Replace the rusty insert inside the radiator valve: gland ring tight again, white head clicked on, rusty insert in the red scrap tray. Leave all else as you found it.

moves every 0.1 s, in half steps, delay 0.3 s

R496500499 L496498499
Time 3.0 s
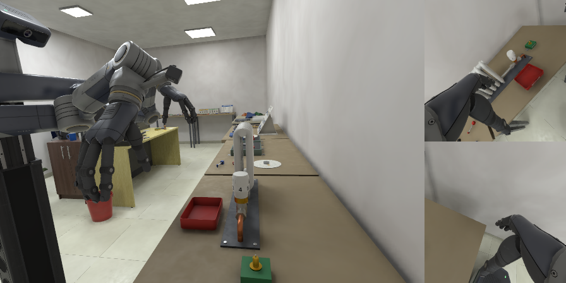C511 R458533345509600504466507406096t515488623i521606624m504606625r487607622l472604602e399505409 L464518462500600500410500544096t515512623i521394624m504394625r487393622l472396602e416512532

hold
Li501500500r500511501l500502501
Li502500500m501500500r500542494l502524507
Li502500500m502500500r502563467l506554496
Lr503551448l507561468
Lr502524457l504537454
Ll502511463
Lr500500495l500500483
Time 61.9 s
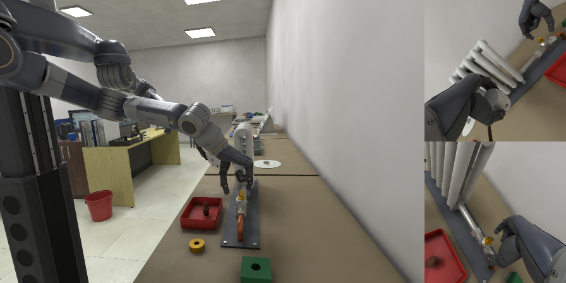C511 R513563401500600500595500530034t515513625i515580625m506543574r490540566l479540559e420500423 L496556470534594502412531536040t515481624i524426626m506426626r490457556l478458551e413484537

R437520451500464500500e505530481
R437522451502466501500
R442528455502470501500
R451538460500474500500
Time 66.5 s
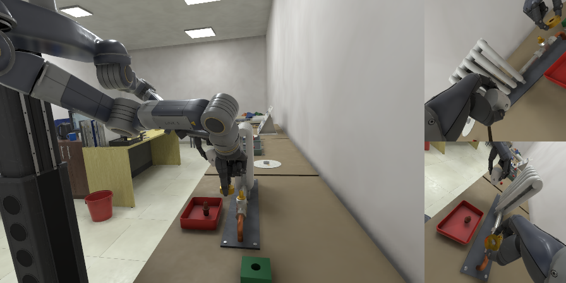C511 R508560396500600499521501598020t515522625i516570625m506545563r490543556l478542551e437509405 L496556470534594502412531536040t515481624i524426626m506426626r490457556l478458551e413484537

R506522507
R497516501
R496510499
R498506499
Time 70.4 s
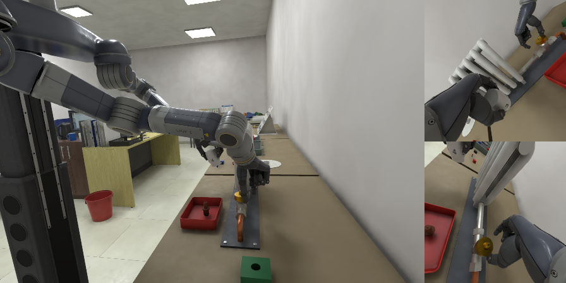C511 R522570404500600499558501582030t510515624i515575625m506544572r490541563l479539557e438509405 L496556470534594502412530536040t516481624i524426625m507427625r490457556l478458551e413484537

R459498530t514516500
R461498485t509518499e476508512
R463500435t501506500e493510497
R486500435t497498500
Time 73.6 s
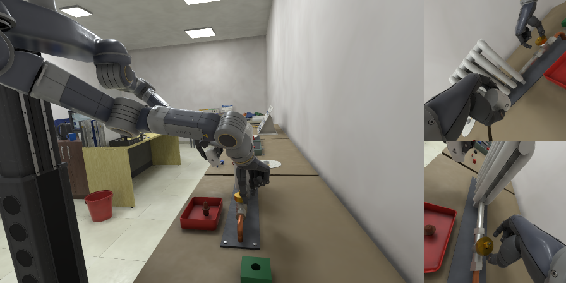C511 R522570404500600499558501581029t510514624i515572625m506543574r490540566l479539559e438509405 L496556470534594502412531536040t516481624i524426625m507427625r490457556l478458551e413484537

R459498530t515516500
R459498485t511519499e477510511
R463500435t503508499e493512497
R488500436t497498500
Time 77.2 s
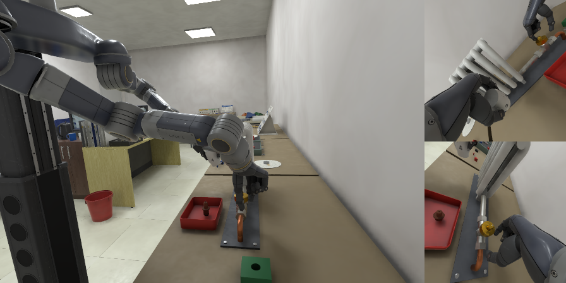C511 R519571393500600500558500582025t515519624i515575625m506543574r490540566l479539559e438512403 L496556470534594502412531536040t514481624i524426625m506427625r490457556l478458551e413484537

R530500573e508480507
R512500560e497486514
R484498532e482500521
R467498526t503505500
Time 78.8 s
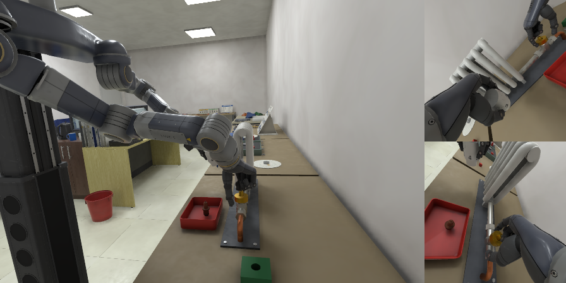C511 R513571399500600500557500582031t516520624i516587626m506543574r490540566l479539559e432514407 L495556471534594502412531536040t515481624i524426625m506427625r490457556l478458551e413484537

R531496565i501496499e513478505
R508496563i500503500
R483498539
R469500525i500504501
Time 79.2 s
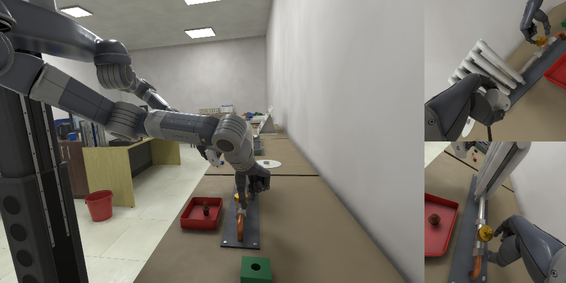C511 R521571398500600500558500582023t515519624i515570625m506543574r490540566l479539559e438512402 L496556469534594503412531536040t515481624i524426625m506427625r490457556l478458551e413484537

R462500526t509507501
R458498533t514510501
R456498531t517515501
R458498486t513520499e476510512
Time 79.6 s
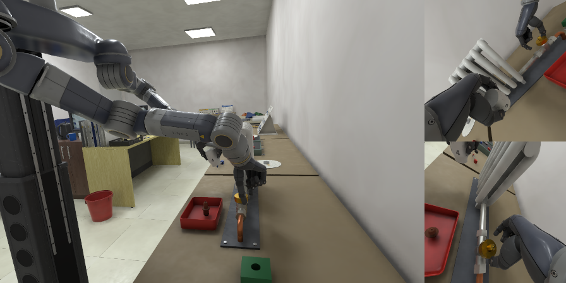C511 R519571405501600499558501581034t504510623i515575625m506543574r490540566l479539559e435511406 L496556470534594502412530536040t515481624i524426625m506427625r490457556l478458551e413484537

R463500435t503509499e493512497
R486502435t496499500
R514500458t495495501
R529498468t496495500
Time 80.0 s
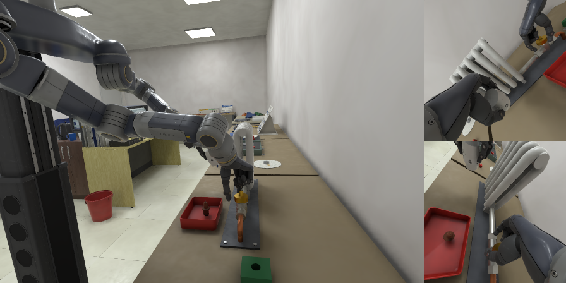C511 R510571406501600499558500582021t521523624i515575626m506543574r490540566l479539559e428513411 L495556471534594502412531536040t515481624i524426625m506427625r490457556l478458551e412484537

R535500464i498494499
R536502460t499499500i498488499
R533500468i498483498
R532500516i500484498
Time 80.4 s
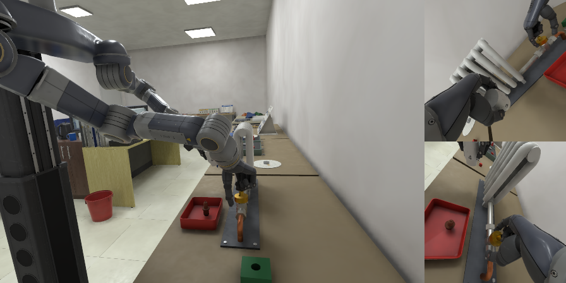C511 R513571399500600500557500582031t516519624i517587626m506543574r490540566l479539559e432514407 L495556471534594502412531536040t515481624i524426625m506427625r490457556l478458551e413484537

R531496565i500496500e512478507
R508496563i500502501
R483498539i500504501
R469500527
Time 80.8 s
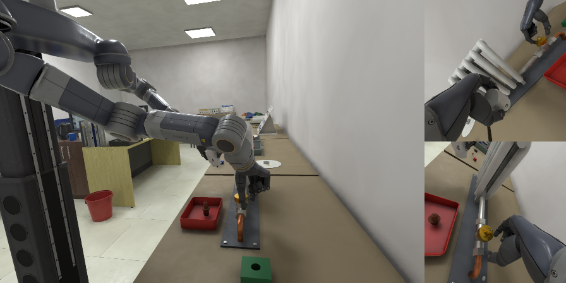C511 R521572398500600500558500582023t515519625i515570624m506543574r490540566l479539559e438512402 L496556469534594503412530536040t515481624i524426625m506427625r490457556l478458551e413484537

R462500526t508507500i500502500
R458498531t513510500
R457498529t516516500
R457498488t512519499
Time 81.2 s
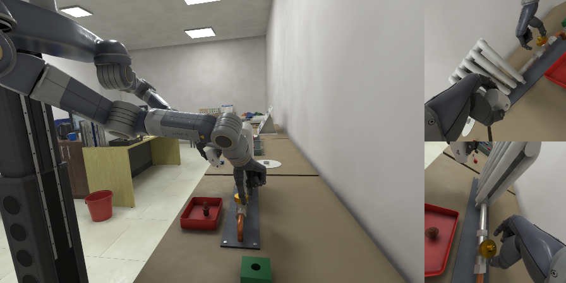C511 R519571405501600499558501581035t504509624i515574625m506543574r490540566l479539559e435511406 L496556470534594502412530536040t515481624i524426625m506427625r490457556l478458551e413484537

R464500437t504509499e491512495
R488500436t497499500
R514500458t495495501
R527500467
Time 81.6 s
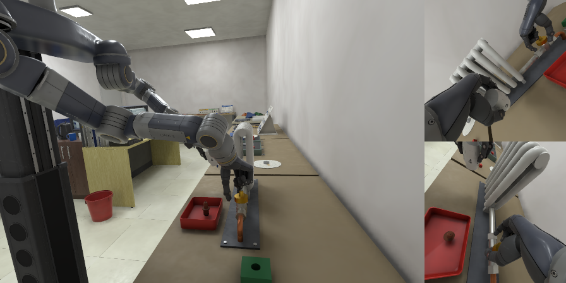C511 R510571406500600499558500582021t520523624i515575625m506543574r490540566l479539559e428514410 L495556471534594502412531536040t515481624i524426625m506427625r490457556l478458551e413484537

R535500464i498494500
R540504457i498490499
R536502467i498484499
R533500514i500485499
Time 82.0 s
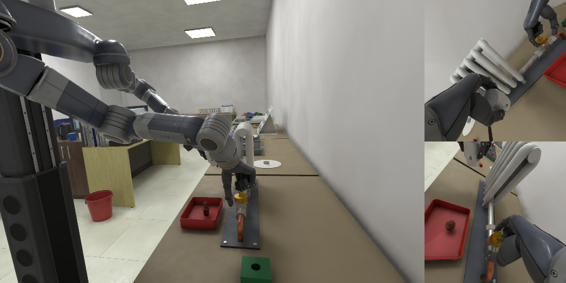C511 R513571399500600500556500583030t516519624i517585626m506543574r490540566l479539559e431514407 L495556471534594502412531536040t515481624i524426625m506427625r490457556l478458551e413484537

R531496565i500496500e512478507
R506496564i500502500
R482498538i500504500
R469500525
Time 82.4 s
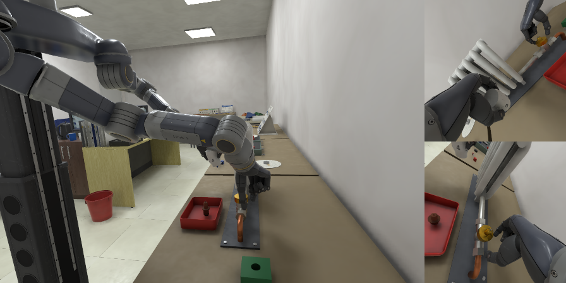C511 R522572398500600500558500582024t515519624i515571625m506543574r490540566l479539559e438512402 L496556469534594503412530536040t515481624i524426625m506427625r490457556l478458551e413484537

R462498526t509506500
R456498533t514509500
R456498531t517514500
R457496488t515519500e475510510
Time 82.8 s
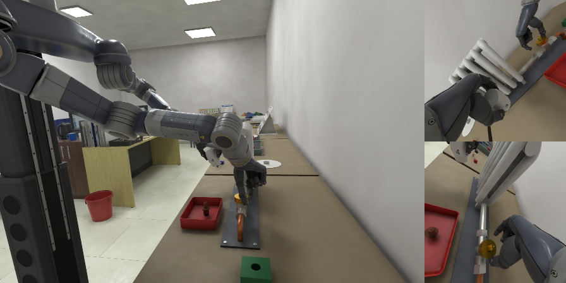C511 R520572405501600499558501581033t503511623i515574625m506543574r490540566l479539559e435512406 L496556470534594502412530536040t515481624i524426625m506427625r490457556l478458551e413484537

R462500437t505511499e491512496
R488502436t497500500
R514500458t495496500
R527500467t495495501
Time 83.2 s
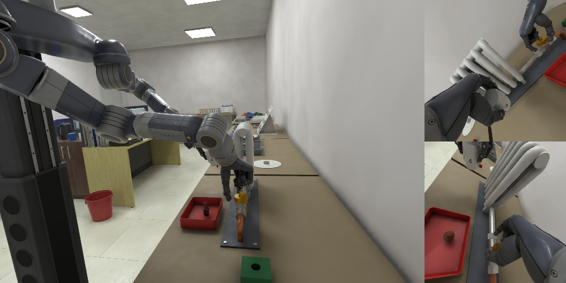C511 R510571406501600499558500582022t520522624i515575625m506543574r490540566l479539559e428514410 L495556471534594502412531536040t515481624i524426625m506427625r490457556l478458551e412484537

R536500460i498496500
R543504454i498492500
R539504459i498485499
R529502492i500484499
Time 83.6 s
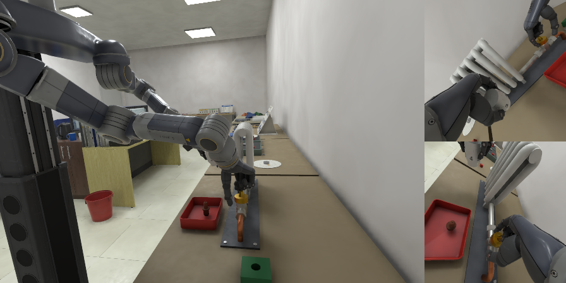C511 R512571400500600500556499583029t516519624i517584626m506543573r490540566l479539559e431515407 L495556471534594502412531536040t515481624i524426625m506427625r490457556l478458551e413484537

R519496529i500495499
R488494543i500502500e486494520
R462496539
R468500522 Lt503473493m501512497
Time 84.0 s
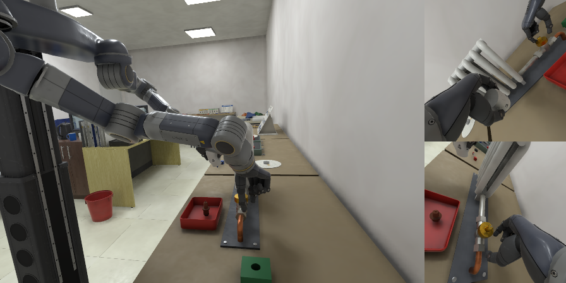C511 R521572395500600500558500582024t515519625i515571625m506543574r490540566l479539559e438513401 L496556469533594503412530536040t515481624i524426625m506427625r490457556l478458551e414484537

R488500504
Ri500501500
hold
Rt500505500i500497500
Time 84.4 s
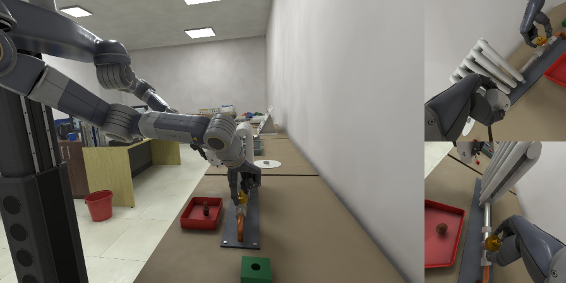C511 R516571403500600499558500582025t515519625i515574625m506543574r490540566l479539559e433513406 L495556471534594502412531536040t515481624i524426625m506426625r490457556l478458551e413484537

Rt500506500i500496500
R496496500t500505500
Rt500506498i500495499r500500499
Rt502520495i502482496m500500497r500500497l500500498
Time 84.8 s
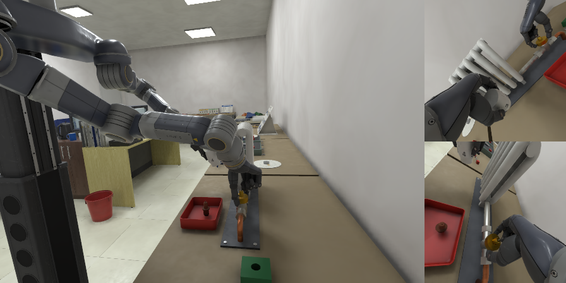C511 R516572402500600500558500581023t515521625i515573625m506543574r490540566l479539559e433513406 L496556470534594502412531536040t516481624i524426625m507426625r490457556l478458551e413484537

Rt504532489i504470490l501500497
Rt504535487i505468488m500500497r500500497
R498496499t504535487i505468488m500500497r500500497l501501497
Rt503534488m500500497r500500497
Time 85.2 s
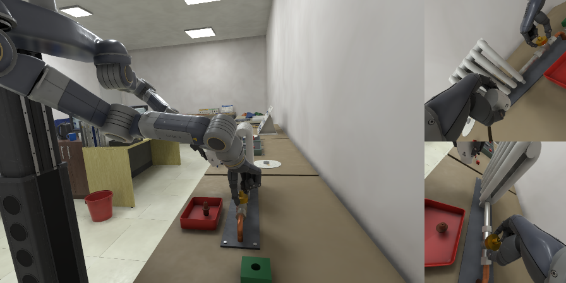C511 R516572402500600500558500582020t515523624i515571625m506543573r490540565l478539558e433513406 L496556470534594502412531536040t516481624i524426625m507426625r490457556l478458551e413484537

Rt505532489i499469488m500500497r500500497l500500498
R496498500500504500500t507531489i497471489m500500497r500500497l500500498
R496498500500526500500t509529490i497474490m500500497l500500498
R498496499500550500500t510526492i499477492m500500497r500501497l500501498
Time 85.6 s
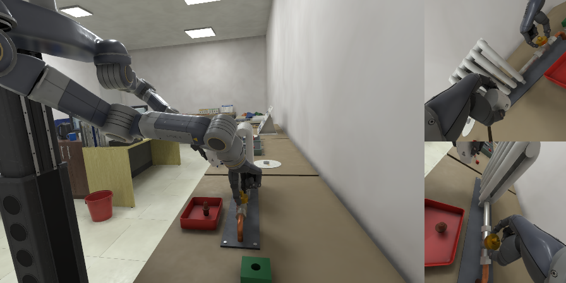C511 R516571402500600500558500581018t511524624i522570625m506544569r490540561l479540555e433513406 L496556470534594502412531536040t516481624i524426625m507426625r490457556l478458551e413484537

R499496497500560500500t509522494i501482495m500500497l500501498e457496535
R499496497500562500500t509518496i501486497m500501498
R499496497498564499500t509515497i501489498m500501498r499501499l500501499e457488535
R496498499499564497500t509513497i501491498m500501499
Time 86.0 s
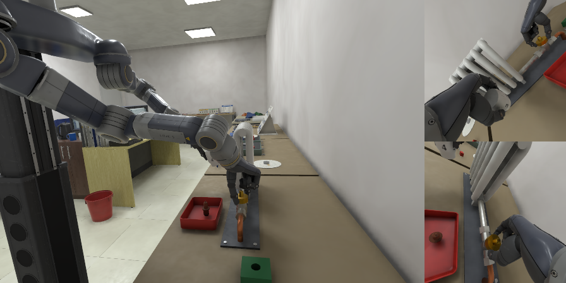C511 R516572402500600500577500564019t512523624i515570625m506544565r491541558l479540552e428514410 L495556470534594502412531536040t516481624i524426625m507426625r490457556l478458551e413484537

R496498500501562498500t508512498i500491498r499501499
R497498503500562500500t509513498i501489498r500502499e478466530
R497498503500564500500t508519496i502483496
R497498507500562500500t508522494i503480495r500501500
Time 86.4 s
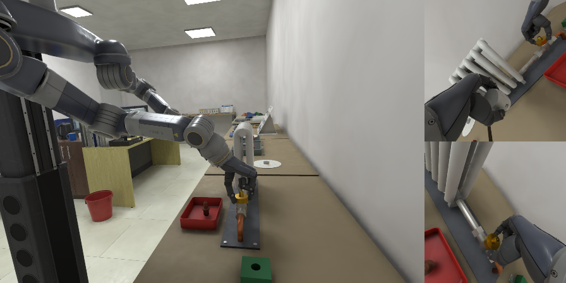C511 R516571401500600500598500521020t512523624i515571625m506545563r490542556l478542551e419512417 L496556470534594502412531536040t516481624i524426625m507426625r490457556l478458551e413484537

R498498506500562500500t508521494i502481495
R499498504500558500500t511520495i501482495
R499498502500538500500t512519496i501483496
Rt511519496i501484496
